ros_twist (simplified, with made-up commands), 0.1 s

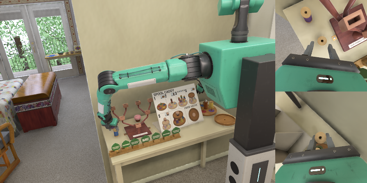R 644 -62 121, 30 49 -82, 86 -50 1, 33. L 446 652 68, 38 -23 -90, -51 -86 1, 51. Base. Camera -795 676 849, 91 -17 -38, -21 -97 -9

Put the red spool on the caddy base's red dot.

right_twist: {linear: {x: -0.171, y: -0.104, z: 0.081}, angular: {x: -0.01, y: -0.02, z: -0.52}}
right_gripper: {position: 0.023}
left_twist: {linear: {x: 0.000, y: 0.000, z: 0.000}, angular: {x: 0.00, y: 0.00, z: 0.00}}
left_gripper: {position: 0.051}
cmd_vel: {linear: {x: 0.000, y: 0.000}, angular: {z: 0.00}}
